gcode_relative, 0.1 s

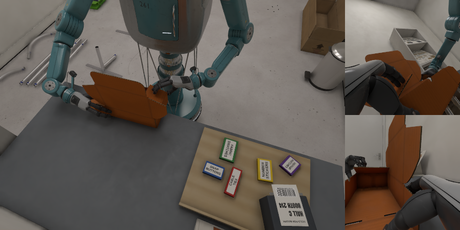R 504 -113 791, -40 64 -66, 59 73 35, 96, tips 22 -10 122, 21 98 126, 4 106 125. L 381 104 836, 44 -69 -57, -47 36 -80, 64, tips 15 -6 125, 21 -85 125, 5 -85 125. Base. Camera 855 351 1499, -49 -20 -85, -34 94 -3

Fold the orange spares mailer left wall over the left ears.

T1 G91 G1 X0.0 Y0.0 Z0.0 A0.0 B0.0 C0.0 S82.2
T2 G91 G1 X0.0 Y-1.1 Z-1.0 A3.7 B0.8 C-0.5 S62.2
T2 M100 (middle) -1.2 0.3 -0.1
